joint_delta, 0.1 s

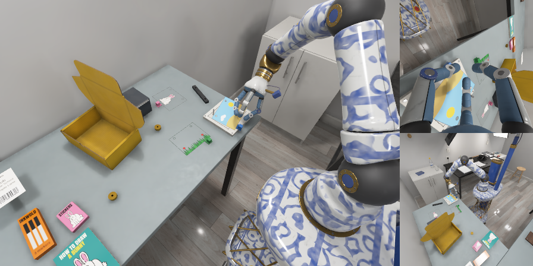R joints 47 45 0 95 -146 -80 81, 413 -184 88, 6 74 -67, 83 34 45, 27, tips 0 -22 147, 18 11 146, -18 11 147. Torso joints 556. Base. Camera 257 358 651, 33 -53 -78, -84 -55 2

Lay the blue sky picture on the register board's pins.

R498488499514480523457502t500499500i502501500m499501500 B500500500
